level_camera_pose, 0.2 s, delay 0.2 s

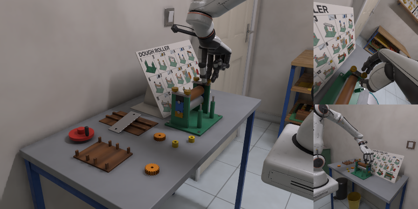R 212 329 1094, 0 100 0, 61 0 79, 28, tips 21 42 176, 34 91 178, 9 91 178, -14 57 94, -31 56 85. Base. Camera 496, 0 38 93, 100 -1 0
R553582524500600500561500579028t500500500i500500500m500500500r500500500l500500500 B500500500

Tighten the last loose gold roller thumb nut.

R554582523500600501516499599017t500505500i500493500m500493500l501500500
